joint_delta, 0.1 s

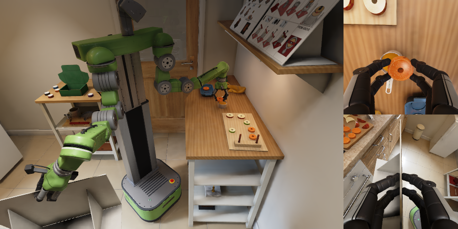R joints 37 12 82 22 75 144 -91, 362 -624 1124, -44 -53 -72, -87 45 20, 0, tips 19 -6 145, 18 8 145, -18 8 145, -18 -6 145. L joints 67 -9 77 43 57 -143 28, 257 602 939, 1 0 -100, -78 -63 0, 41, tips 19 28 146, 18 -29 146, -18 -29 146, -18 28 146. Torso joints 730. Base. Camera 947 -553 1662, -62 56 -55, 70 72 -5

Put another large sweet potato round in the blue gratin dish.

R499500501499499501499500t500513493i499477486m499476485r499517491 L566534473493493501436485t499492498i500512498m500513497r500488497 B500500500
